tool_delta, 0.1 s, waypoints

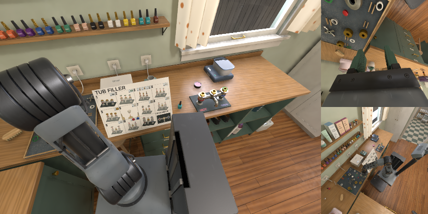R -452 538 316, -25 96 -15, 78 11 -61, 48. Base. Head -95 52. Camera 739, 0 79 62, 100 0 0

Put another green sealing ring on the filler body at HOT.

R489485513499500499500 B500500500 E501500
